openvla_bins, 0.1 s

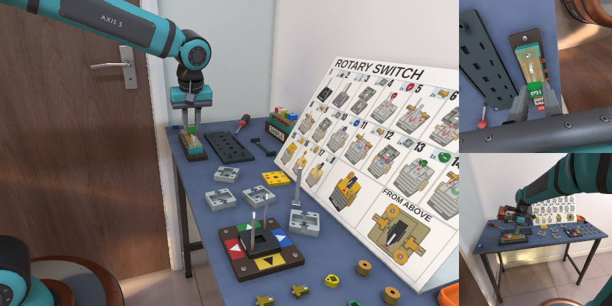R -114 -81 815, -8 78 62, -95 13 -28, 23. Camera 1119, 0 -91 -40

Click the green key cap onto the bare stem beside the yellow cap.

128 132 130 128 128 128 28
